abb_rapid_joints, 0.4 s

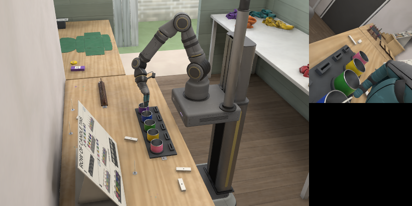R joints 44 18 31 127 45 60 -134, 355 59 102, 0 19 -98, 1 98 19, 6, tips 13 26 105, 13 52 105, 5 37 62. Torso joints 588. Base. Camera 619 1413 971, -19 -83 -53, -98 21 1
MoveAbsJ [43.9,17.7,30.7,127.4,45.0,59.6,-134.4], vmax, fine, tool0;
g_MoveTo 6.1;
Set_thumb [13.0,26.0,104.7];
Set_index [13.0,52.5,105.3];
Set_middle [5.3,36.9,62.3];
Set_torso [588.2];
Set_base [0.0,0.0,0.0];

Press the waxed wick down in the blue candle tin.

MoveAbsJ [43.7,19.1,30.5,127.5,44.9,58.3,-135.3], vmax, fine, tool0;
g_MoveTo 6.5;
Set_thumb [13.0,25.8,104.8];
Set_index [12.6,52.7,105.7];
Set_middle [5.2,36.8,61.7];
Set_base [0.0,-0.1,0.0];
